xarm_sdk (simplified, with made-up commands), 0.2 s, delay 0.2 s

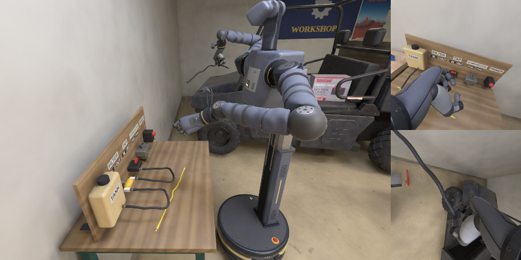R 127 -508 460, -47 5 -88, 46 -84 -29, 0, tips 18 38 106, 19 56 110, 7 45 62, -10 43 56, -22 42 51. L 504 131 283, 20 -74 -65, -96 -26 0, 11, tips 18 -29 107, 17 -66 108, 7 -43 75, -10 -40 66, -21 -39 59. Base. Camera 570 931 655, -14 -89 -44, -99 17 -2
right.set_servo_cartesian([126.7, -507.6, 459.9, -161.6, 21.6, 35.6])
right.set_gripper_position(0)
right.move_thumb(18.4, 37.6, 106.0)
right.move_index(19.0, 56.5, 109.7)
right.move_middle(6.5, 45.1, 62.3)
right.move_ring(-10.4, 43.4, 55.5)
right.move_little(-21.9, 42.0, 50.6)
left.set_servo_cartesian([503.7, 131.5, 283.0, 180.0, -49.8, -74.6])
left.set_gripper_position(95)
left.move_thumb(17.7, -28.7, 106.5)
left.move_index(17.4, -65.5, 107.8)
left.move_middle(6.5, -43.2, 74.6)
left.move_ring(-9.7, -40.0, 65.9)
left.move_little(-21.4, -39.0, 59.5)
base.move(0.0, 0.0, 0.0)

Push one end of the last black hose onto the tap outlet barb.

right.set_servo_cartesian([126.6, -508.0, 460.7, -161.6, 21.6, 35.6])
right.set_gripper_position(2)
right.move_thumb(19.1, 49.9, 99.1)
right.move_index(21.3, 41.2, 99.9)
right.move_middle(6.5, 45.1, 62.1)
right.move_ring(-10.5, 44.0, 55.1)
right.move_little(-21.4, 41.9, 50.8)
left.set_servo_cartesian([502.9, 131.9, 283.5, 180.0, -49.8, -74.7])
left.move_thumb(17.7, -28.4, 106.3)
left.move_index(17.4, -65.3, 107.8)
left.move_middle(6.5, -43.3, 74.8)
left.move_ring(-9.7, -39.9, 65.8)
left.move_little(-21.2, -39.1, 59.3)
base.move(-0.5, 0.0, -9.1)
